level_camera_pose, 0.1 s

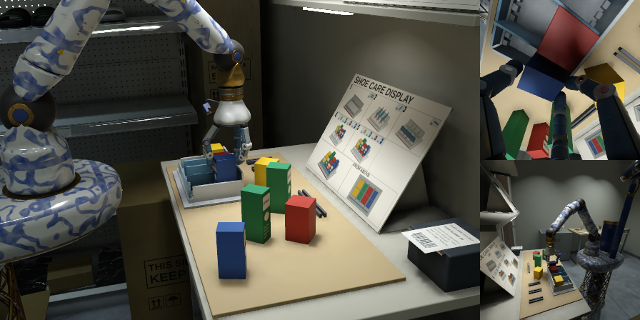R -30 418 1132, 1 100 -4, 96 0 28, 45, tips 0 -61 147, 13 8 147, -13 8 147. Base. Camera 1388, -1 35 94, 100 4 0
R492604533501600496596500528045t500500500i500500500m500500500 B500500500

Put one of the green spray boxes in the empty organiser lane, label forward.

R493603533501600496596500528045
